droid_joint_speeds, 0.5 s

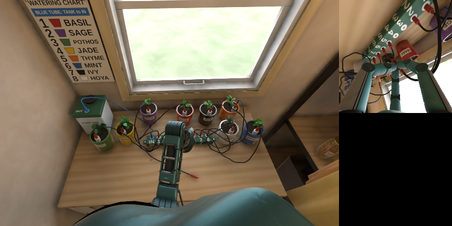R joints 49 12 104 -18 -108 -23, 361 -383 153, 43 -57 -70, 74 -23 63, 3, tips 0 -6 145, 11 6 150, -10 6 150. Torso joints 729. Base. Head -40 52. Camera 88 -49 857, 47 -40 -78, -65 -76 0

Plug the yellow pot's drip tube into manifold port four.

[0.04, 0.14, -0.68, 0.53, 0.53, 0.58, 0.83, 0.000, 0.000, 0.000, 0.000, 0.000, 0.000, 0.000, 0.000, 0.000, 0.000, 0.000, 0.000, 0.000, 0.00, 0.00]
